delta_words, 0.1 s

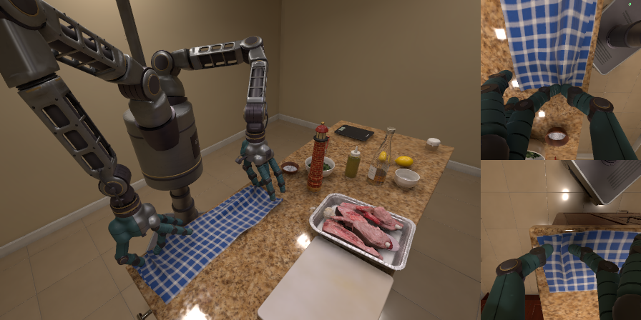R -390 738 540, 0 100 0, 71 0 70, 35, tips 0 -33 231, 37 163 208, 0 30 235, -37 162 209. L 39 693 892, 1 100 1, -70 0 71, 0, tips 0 13 232, 37 -124 232, 0 -10 236, -37 -124 232. Camera 1679, -3 53 84, 100 6 0

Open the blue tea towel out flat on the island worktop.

R down 2 near 1 tipaway 0 open 1t500500500i500501499m500500500r500504497 L right 0t500481491i500499499m500530485r500499500
